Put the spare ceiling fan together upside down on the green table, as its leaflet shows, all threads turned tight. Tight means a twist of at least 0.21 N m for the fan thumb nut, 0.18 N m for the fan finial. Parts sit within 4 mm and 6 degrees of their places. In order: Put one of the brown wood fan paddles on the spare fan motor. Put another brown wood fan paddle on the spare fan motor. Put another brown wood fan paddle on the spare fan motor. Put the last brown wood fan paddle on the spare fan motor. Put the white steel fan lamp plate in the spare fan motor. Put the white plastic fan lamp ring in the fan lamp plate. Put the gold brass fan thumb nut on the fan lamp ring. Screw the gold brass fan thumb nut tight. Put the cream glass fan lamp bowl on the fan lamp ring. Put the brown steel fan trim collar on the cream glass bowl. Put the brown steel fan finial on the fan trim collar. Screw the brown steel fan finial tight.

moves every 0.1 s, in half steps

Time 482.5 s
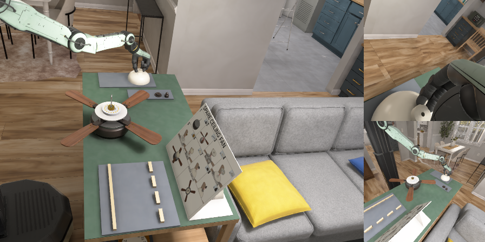C537 R473733676500600500576500565027t520533649i531579649m508580649r487549575e400659587

R500490500r500500497
R500478500t501516496i499493498m500492497r500501497
R500470500t501518495i499491498m499490497r500501497
R500468500t501521494i499490497m499489496r500501497
R500470500t502522494r500501497
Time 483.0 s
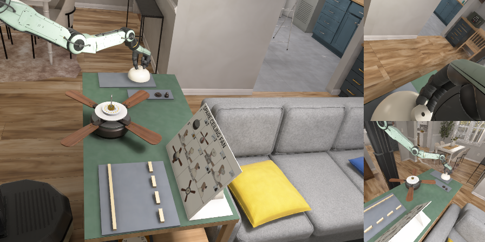C537 R473727676500600500576500565026t519534648i531578649m507579649r487550570e400661586

R502480500m500489496
Rr500501498
Rr500501499
hold
R498496500
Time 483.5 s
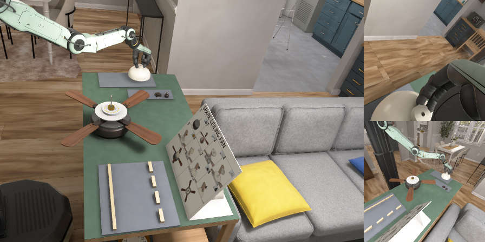C537 R473726676500600500576500565026t519534648i531578649m508579649r487551567e400661586

R498486500e500492498
R500472500e500474498
R500458500e500462500
R500452498e500460498
R498454498e500462498
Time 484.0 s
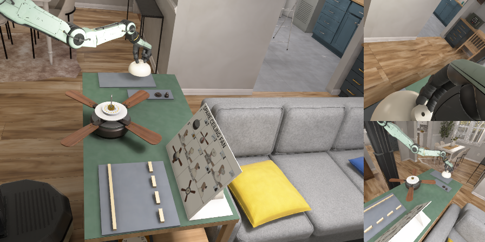C537 R473717676500600500576500565026t519534648i531578649m508579649r487551567e400654586

R500464500e500460500
R500482500e502472500
hold
hold
hold
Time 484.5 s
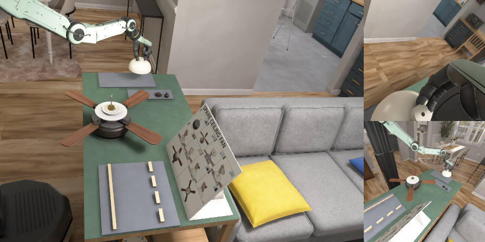C537 R473714676500600500576500565026t519534648i531578649m508579649r487551567e400649586

hold
R497486485505502497500
R494476472510504492500
R491474465510504492500
R492468461510506490500
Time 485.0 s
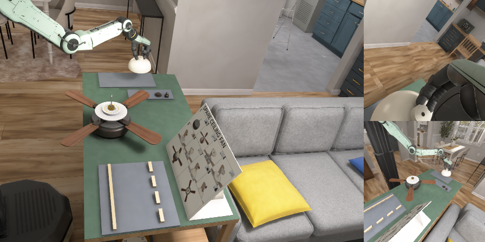C537 R472709670505600506577492563026t519534648i531578649m508579649r487551567e395658579

R491464455513506488500
R490462451513506488500
R490460449513508488500
R488454442515510487500
R485448434516510483500
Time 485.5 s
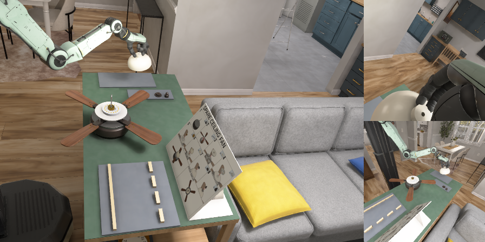C537 R470699658517597518579476556026t519534648i531578649m508579649r487551567e385673564

R485442425516510483500
R482436419516512483500
R483434415511514486500
R483438413506514493500
R486442411501514496500
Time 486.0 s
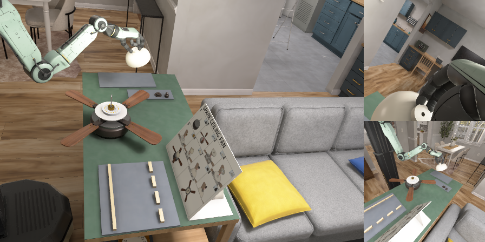C537 R466680633533591526581458541026t519534648i531578649m508579649r487551567e373682549

R485448407500512498500
R484456403500512500500
R482464398498514502500
R483472396498514502500t504522493m500488495
R483482396498514500500
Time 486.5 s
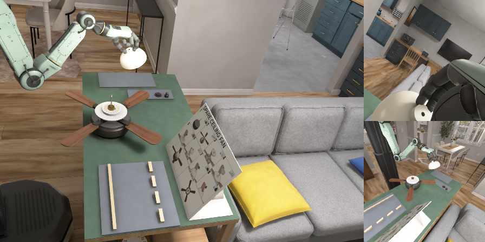C537 R461670606536590522585458531026t520534648i531578649m508579649r487551567e367686538

R483490396498514500500
R481494394498514502500
R482500392497514505500
R485502395494514511500
R487508395490514518500
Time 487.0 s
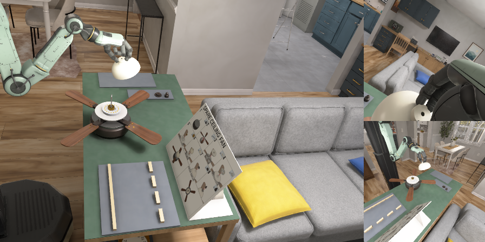C537 R456670577534593515591464521026t521534648i531578649m508579649r487551567e357688528

R489514398487514524500
R490528402486514528500
R491544408485514532500
R493564425485514532500
R496580448487514532500
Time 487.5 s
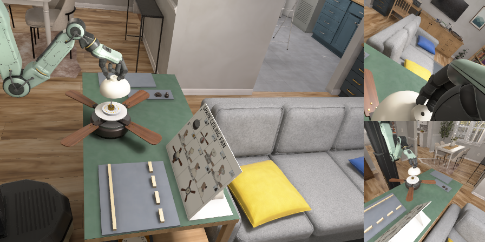C537 R453683552509600502599491512026t521534648i531578649m508579649r487551567e359688526

R500582469490510527500t501522494
R501568486
R499542496
R498516500
hold
